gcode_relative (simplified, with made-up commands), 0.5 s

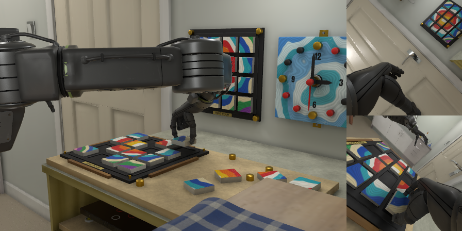R 563 -145 67, -1 0 -100, 2 100 0, 31, tips 13 8 105, 13 66 105, 6 38 53, -8 34 48, -18 34 43. L 500 380 130, 71 0 -71, -71 0 -71, 81, tips 13 10 103, 18 -89 104, 3 -90 105, -11 -90 102, -24 -88 86. Base. Camera -187 -801 344, 72 66 -21, 68 -74 -1

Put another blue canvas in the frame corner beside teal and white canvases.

T1 G91 G1 X0.3 Y-0.3 Z-0.7 A0.0 B0.0 C0.0 S15.9
